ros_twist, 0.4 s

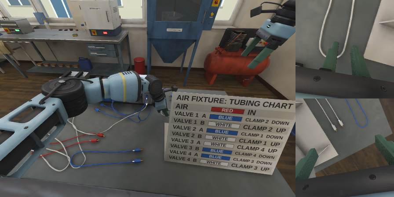R 621 -363 1190, 6 17 -98, 95 -31 0, 110. L 555 -66 899, 2 -41 -91, -100 -5 0, 24. Base. Head 5 44. Camera 169 7 1370, 72 6 -69, 9 -100 0

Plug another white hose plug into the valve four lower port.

right_twist: {linear: {x: 0.000, y: 0.000, z: 0.000}, angular: {x: 0.00, y: 0.00, z: 0.00}}
right_gripper: {position: 0.110}
left_twist: {linear: {x: -0.001, y: -0.001, z: -0.026}, angular: {x: 0.00, y: 0.00, z: 0.00}}
left_gripper: {position: 0.024}
cmd_vel: {linear: {x: 0.000, y: 0.000}, angular: {z: 0.000}}
head: {pan: 0.00, tilt: 0.00}
